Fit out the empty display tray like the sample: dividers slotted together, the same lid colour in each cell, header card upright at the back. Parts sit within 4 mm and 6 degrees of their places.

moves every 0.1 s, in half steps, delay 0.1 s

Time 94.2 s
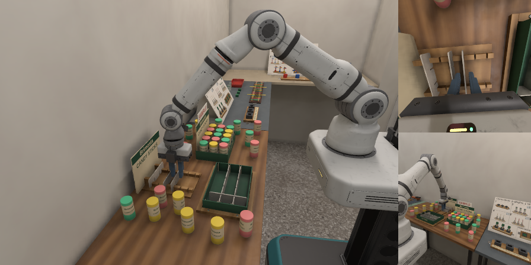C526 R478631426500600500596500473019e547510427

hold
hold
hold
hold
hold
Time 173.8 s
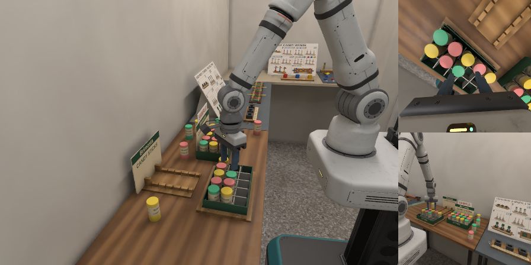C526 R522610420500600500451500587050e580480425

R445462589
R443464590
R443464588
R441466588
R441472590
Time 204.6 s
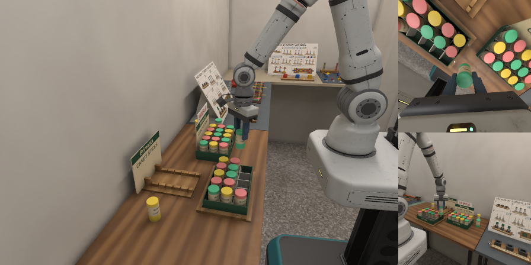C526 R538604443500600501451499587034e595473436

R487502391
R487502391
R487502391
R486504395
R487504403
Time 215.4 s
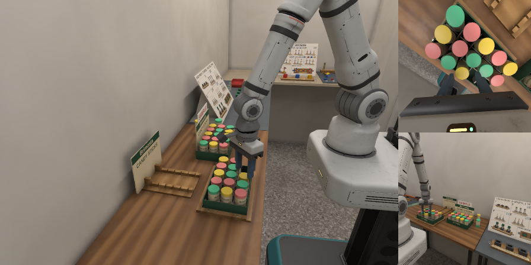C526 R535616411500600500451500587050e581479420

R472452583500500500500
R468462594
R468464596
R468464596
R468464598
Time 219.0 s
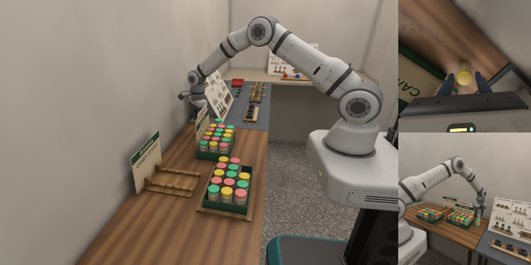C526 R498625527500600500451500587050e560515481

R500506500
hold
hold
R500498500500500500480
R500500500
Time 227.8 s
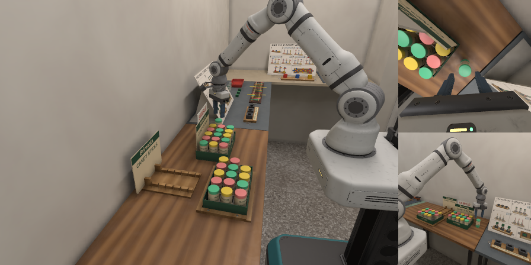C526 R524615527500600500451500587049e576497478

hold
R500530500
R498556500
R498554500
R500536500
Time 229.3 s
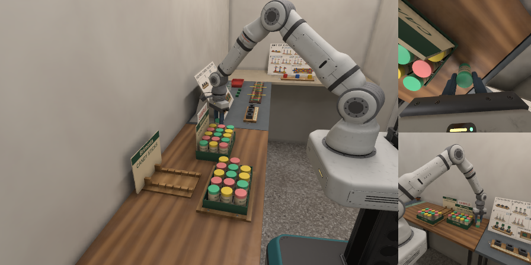C526 R524627527500600500451500587034e572503482

R500496500
R500480498500500502494
R501456496
R504430485500500500500
R506414473
R507410456
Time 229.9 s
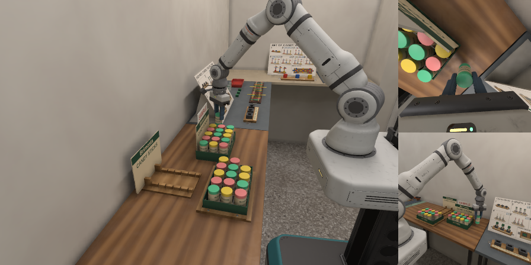C526 R524616525500600500451500587034e576498479

R511422442
R516454419
R519484400
R520498392
R520502392
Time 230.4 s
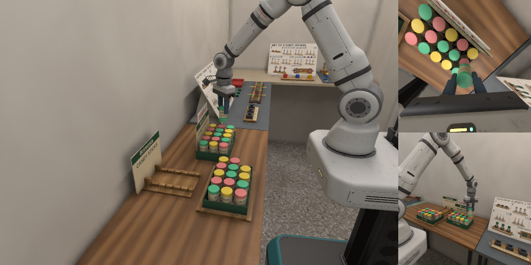C526 R529602501500600501451499587034e585482461

R522502391
R522502391
R522502391
R522504391
R520504392
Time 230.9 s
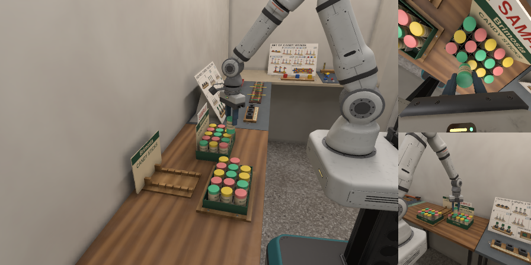C526 R534603474500600501451499587034e590477449

R520502390
R520502390
R522502391
R520502396
R518504404
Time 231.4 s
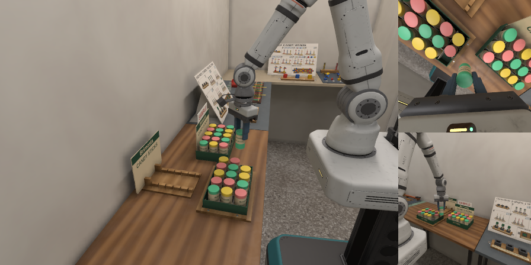C526 R540604442500600501451499587034e596472434

R513508423
R508510446
R506508473
hold
hold
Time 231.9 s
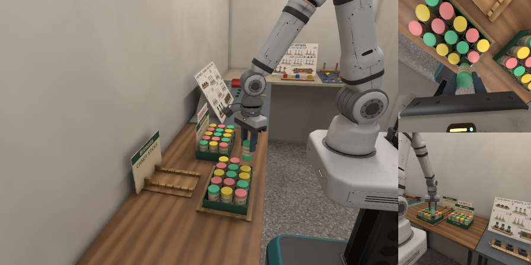C526 R542606429500600500451500587034e596472429

R498498500
R498502498
R498522500
R498544500
R500556500
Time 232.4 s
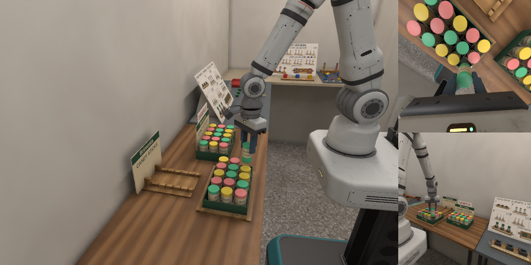C526 R542609429500600500451500587034e594473429

R500556500
R502550500
R502542500
R500532500
R500524500
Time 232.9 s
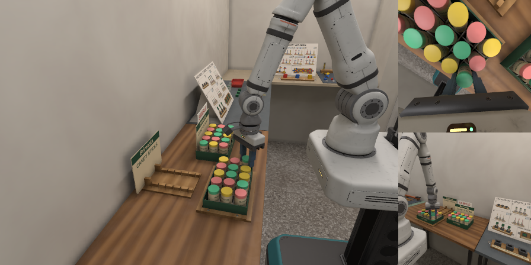C526 R542624429500600500451500587034e579480429

R500516500
R500508500500500500515
R500504500
hold
hold
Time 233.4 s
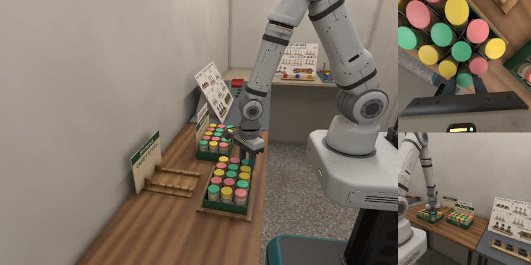C526 R542626429500600500451500587040e577482429

hold
hold
R500496500
R502478500
R500456500500500500480
R498432500
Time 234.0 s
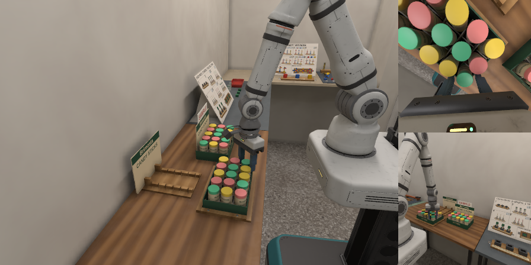C526 R542623429500600500451500587049e581479429

R492414501500498500500
R468412503502490502500
R438420503507484503500
R414440505509478505500
R400456505509472507500
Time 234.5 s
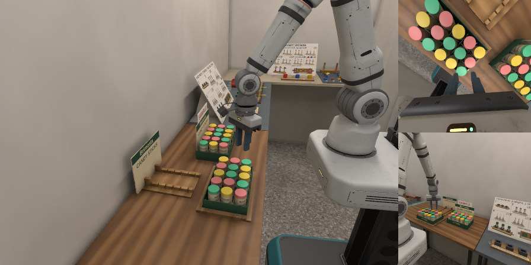C526 R535603430498600502446497584029e594473429

R394466506509470507500
R392470506509470509500
R391472505507470509500
R391472505507470509500
R392472506508472511500
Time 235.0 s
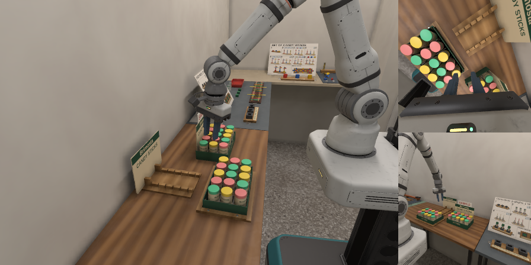C526 R506593431490599509425487565029e585477428

R391472505506472511500
R391470505506470511500
R393472504506470511500
R395472504504472512500
R403474503504474512500
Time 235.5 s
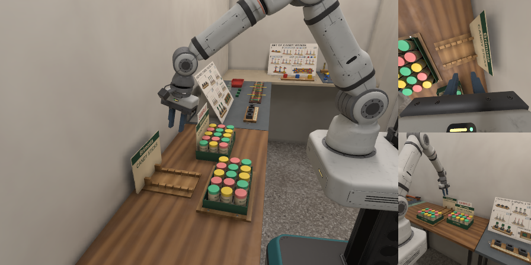C526 R477585433479597510412476541029e571485428

R424480504503480510500
R448486502501486508500
R474490500501492506500
R492496499
hold
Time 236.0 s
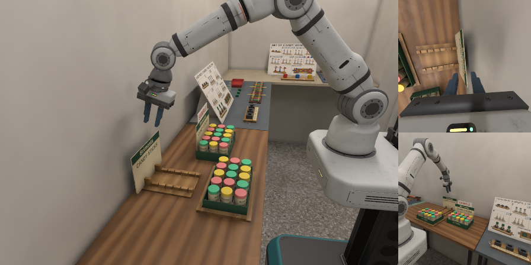C526 R459580434470595508408469525029e563492429

R500500500
R498506502
R491534505
R479568509
R474586512
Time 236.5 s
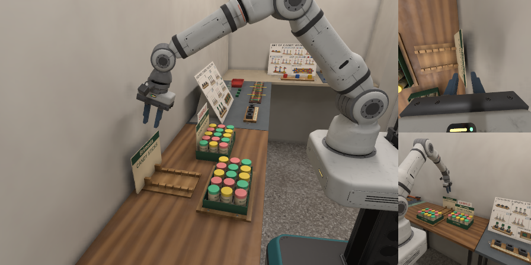C526 R458583434470595509408469525029e561493429

R476582512500502500500
R483560509
R490538503
R494520501
R496510501
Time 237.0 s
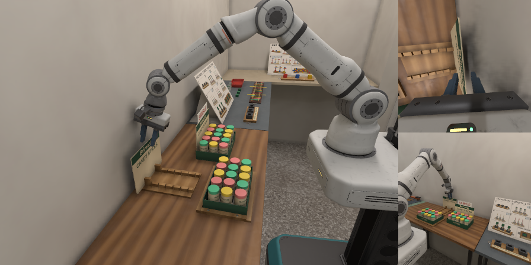C526 R452602436471595509409469526029e552503430

R498506500
hold
hold
R502498500500500500470
hold
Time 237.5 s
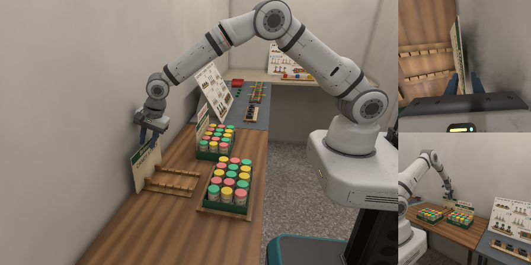C526 R452603436470595509409469526029e551504430

hold
hold
hold
hold
hold
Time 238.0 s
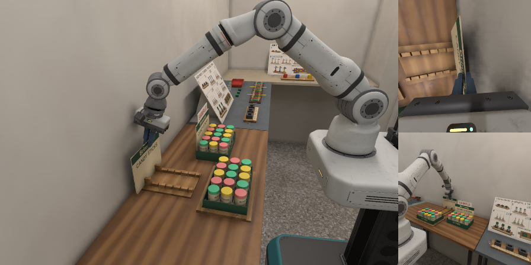C526 R452603436471595509408470526006e551504430

R496492501
R498482500
R502474500
R506474499
R508474499
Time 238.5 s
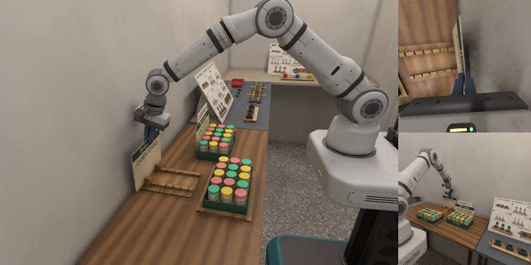C526 R454600436472596508408471526005e553502430

R510474497
R512470496
R514464496
R516456496500500502500
R525452492498500498500
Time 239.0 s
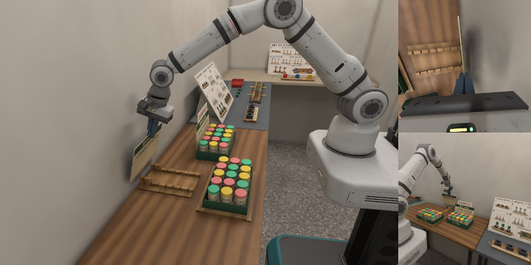C526 R457592435471595509408470526001e557497430

R552462484497500492500
R580476478496500486500
R595486473495500483500
R599492471495500481500
R599498471495498481500
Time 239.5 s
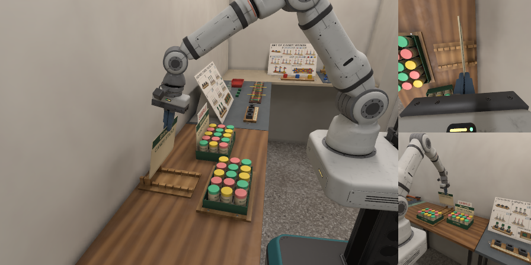C526 R476585430481598505406481527001e568488428

R597500471495500481500
R593506474495500483500
R583512475496500484500
R566514480496500486500
R547510487497500490500
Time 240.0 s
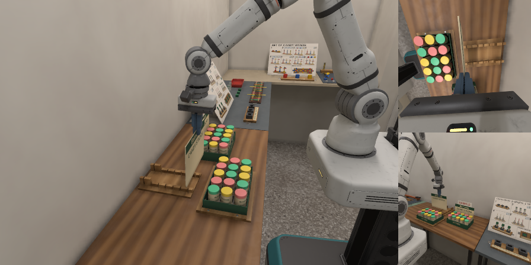C526 R500587422496600501404496528001e580480427

R523506494499500494500
R508500497
hold
hold
R514502500496498501500
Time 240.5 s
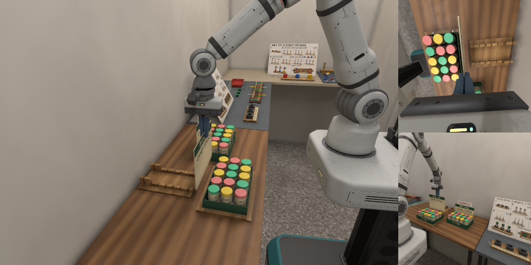C526 R504588421500600500404500528001e582479426

R528506498492498501500
R534512495492500501500
R529516493492500501500
R517520495
R506522499
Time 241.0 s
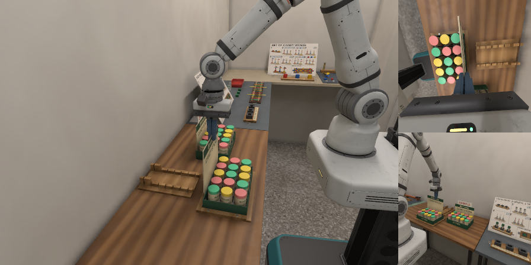C526 R511591420499600494404500527001e585477427

R500522500
R498516500
R496508503
R495502505
R497500509
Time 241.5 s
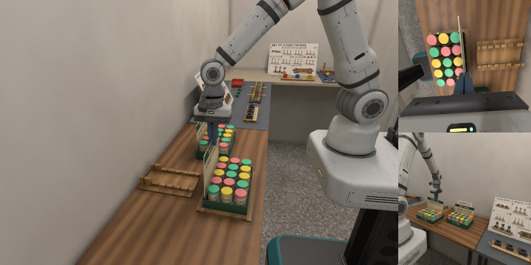C526 R510595420499600494404500527001e583478427

R502502512
R503508508
R502514500502500502500
R498514490508500499500
R498508486512500496500
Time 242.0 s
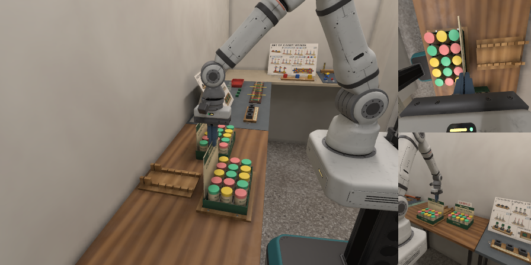C526 R511597421499600495404500527001e582478428

R498504490
hold
hold
hold
R500512498
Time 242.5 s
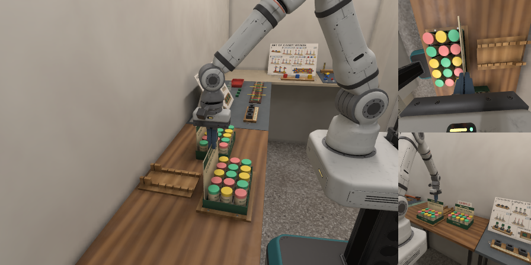C526 R510598420500600500404500527001e580479426

R502526500
R502528500
R500520500
R502512500
R502508500500500500519
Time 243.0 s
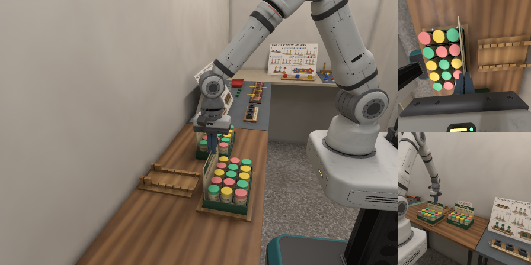C526 R510604419500600499404500527001e577481425

hold
R500502500
hold
hold
hold
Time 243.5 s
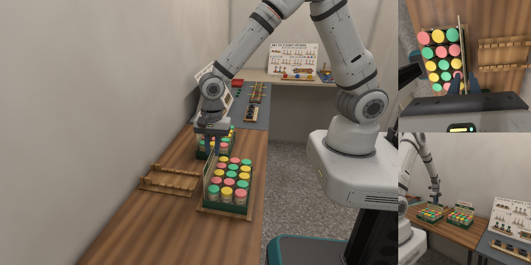C526 R510605419500600500404500527020e577482425

R500496500
R500480500
R502462498500500500540
R512442486
R524432470
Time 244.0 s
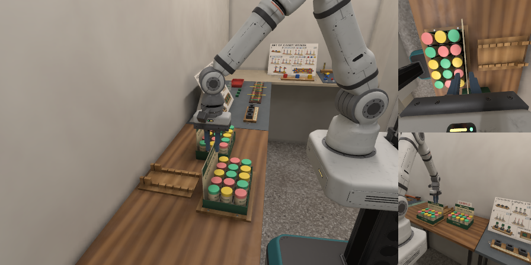C526 R511599419500600499404500527021e579480425

R536436456
R542446447
R537460454
R525472468
R514486484
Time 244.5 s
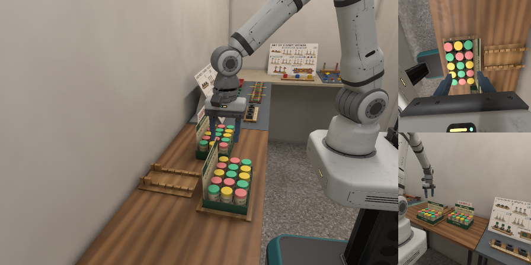C526 R520584407500600500404500527060e594473423

hold
hold
hold
hold
hold
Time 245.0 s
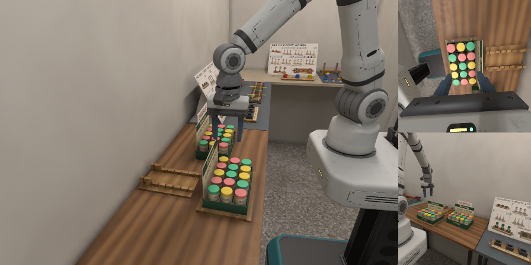C526 R521583406500600500404500527060e596473422

hold
hold
hold
hold
hold
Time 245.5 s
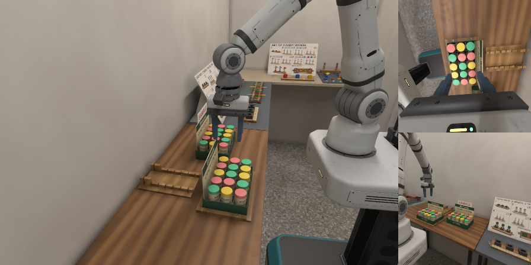C526 R521583406500600499404500527060e596473422

done
